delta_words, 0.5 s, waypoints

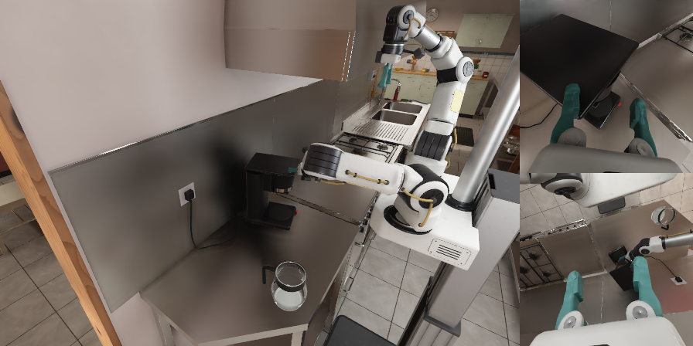R 436 157 932, 0 100 0, -58 0 -82, 72. L 186 566 1027, -27 52 81, 96 24 16, 72. Camera 900, 1 49 87, 100 -1 0

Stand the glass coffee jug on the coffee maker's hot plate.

R right 0 L left 20 up 10 near 50 tipaway 2 ccw 18 tipright 8 close 1
